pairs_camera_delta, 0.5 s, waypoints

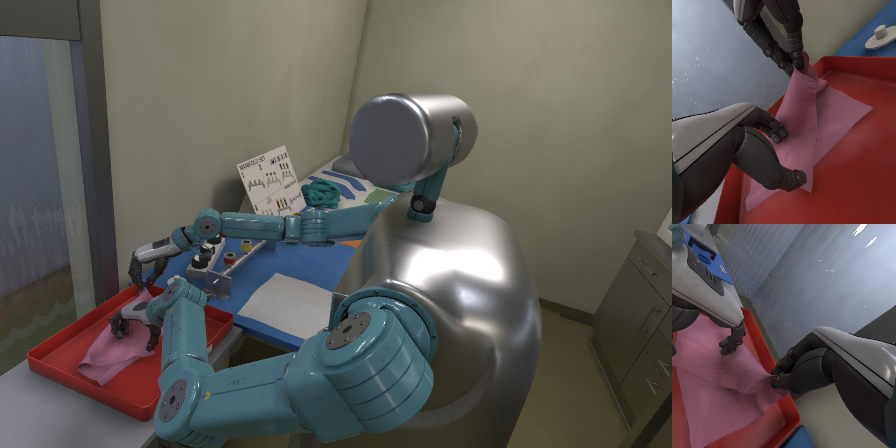R -482 151 972, -41 87 30, -84 -22 -50, 0, tips 14 39 125, 22 50 125, 4 49 127. L -461 266 902, -33 83 44, 89 43 -13, 57, tips 15 -11 124, 21 -83 125, 4 -83 125. Base. Camera 724, 17 -89 -41

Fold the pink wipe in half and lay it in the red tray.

R: position x=+0 y=+0 z=+0 thumb thumb_x=+6 thumb_y=+36 thumb_z=-18 index index_x=-3 index_y=-21 index_z=-11 middle middle_x=+0 middle_y=-13 middle_z=-8 | L: position x=-1 y=+6 z=+3 rotation rx=+0.0 ry=+0.0 rz=+0.0 thumb thumb_x=+0 thumb_y=+0 thumb_z=+0 index index_x=+0 index_y=+0 index_z=+0 middle middle_x=+0 middle_y=+0 middle_z=+0 | base forward=+0 left=+0 turn_left=+0.0
